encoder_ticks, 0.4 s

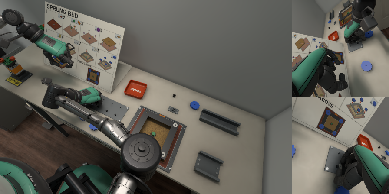R joints 85 -7 -93 94 42 -96 100, 391 186 0, 0 0 -100, 100 -1 0, 9, tips 17 30 107, 18 64 108, 6 43 74, -10 40 66, -21 39 60. L joints 105 96 -91 112 118 -70 -48, 403 355 109, 0 0 -100, -49 87 0, 14, tips 17 -26 107, 17 -68 107, 7 -43 74, -10 -41 66, -22 -39 59. Torso joints 250. Base. Camera 257 -211 603, 45 34 -83, 65 -76 4
3013,1969,984,3119,2521,955,3191,9,17,30,107,18,64,108,6,43,74,-10,40,66,-21,39,60,3238,3140,1010,3322,3394,1248,1503,14,17,-26,107,17,-68,107,7,-43,74,-10,-41,66,-22,-39,59,250,0,0,2048

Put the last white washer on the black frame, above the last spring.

3013,1969,984,3119,2521,955,3191,2,17,34,107,19,56,108,6,43,75,-10,40,67,-21,40,59,3238,3140,1010,3322,3394,1248,1503,15,17,-26,107,17,-68,107,7,-43,75,-10,-41,66,-21,-39,59,250,0,0,2048
